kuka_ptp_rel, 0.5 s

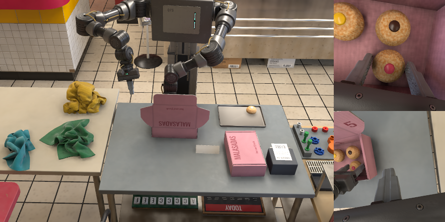R joints 94 42 -97 112 -68 -11 -27, 549 -220 991, 29 20 -94, 13 -98 -16, 0. L joints 80 -7 -116 75 -61 -22 -9, 546 -23 809, 32 -1 -95, -2 -100 0, 61. Torso joints 781. Camera 2071 164 2092, -78 -10 -62, -13 99 0

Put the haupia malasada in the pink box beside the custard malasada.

R: PTP_REL {A1 0.02, A2 0.01, A3 0.00, A4 0.11, A5 -0.03, A6 -0.04, A7 0.09}
R: GRIP(0.2)
L: PTP_REL {A1 4.13, A2 1.19, A3 3.11, A4 5.21, A5 -4.65, A6 1.19, A7 3.62}
L: GRIP(69.2)
